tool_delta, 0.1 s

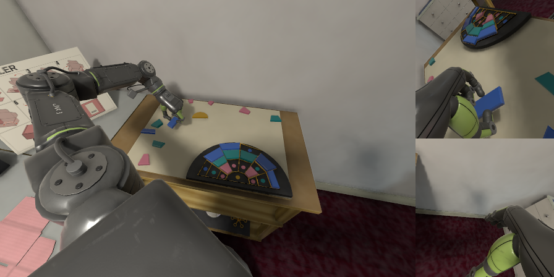R 496 280 134, 0 100 0, 70 0 72, 96, tips 15 -12 123, 21 106 124, 4 106 125, -13 107 122, -28 104 102. L -145 481 518, 0 100 0, -91 0 42, 14, tips 17 -26 107, 17 -66 108, 7 -44 64, -10 -42 57, -21 -41 52. Base. Head 44 49. Camera 537, 0 75 66, 100 0 0

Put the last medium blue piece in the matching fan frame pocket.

R500500500500500500500 L499449490500500474486t500493497i501508497m500499499r500499499l500499499 B500500500
